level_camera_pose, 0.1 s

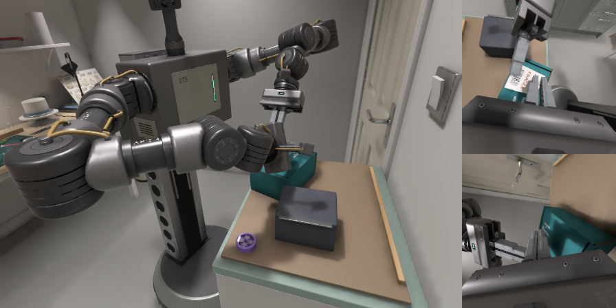R 131 286 574, 53 39 75, 11 85 -52, 0. L 99 263 622, -32 77 -56, -86 0 50, 5. Base. Camera 431, -3 45 89, 100 8 0
R533572394553539575511585448000 L525566405468577444414500550005 B500500500

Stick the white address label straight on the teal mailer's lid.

L525566405468577444414500550007
